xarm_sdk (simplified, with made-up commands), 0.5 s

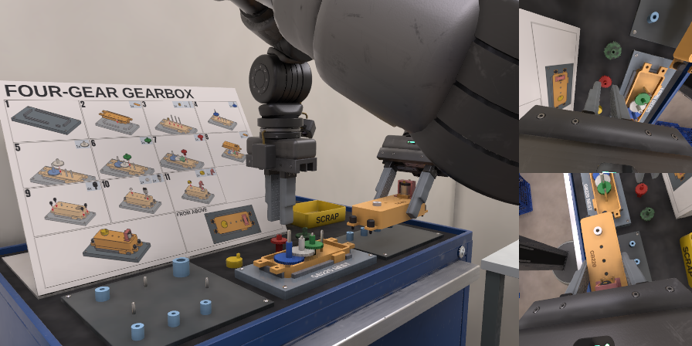R 495 32 69, -22 53 -82, 92 39 0, 53. L 535 217 61, 0 0 -100, -92 -39 0, 18. Camera -103 466 229, 94 -32 -15, -32 -95 0
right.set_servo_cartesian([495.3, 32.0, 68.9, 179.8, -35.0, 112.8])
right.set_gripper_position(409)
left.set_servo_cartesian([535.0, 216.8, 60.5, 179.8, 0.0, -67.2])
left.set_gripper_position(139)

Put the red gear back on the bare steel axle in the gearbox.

right.set_servo_cartesian([495.3, 31.8, 69.0, 179.8, -34.9, 112.9])
right.set_gripper_position(342)
left.set_servo_cartesian([534.4, 216.9, 51.1, 179.9, -0.1, -67.2])
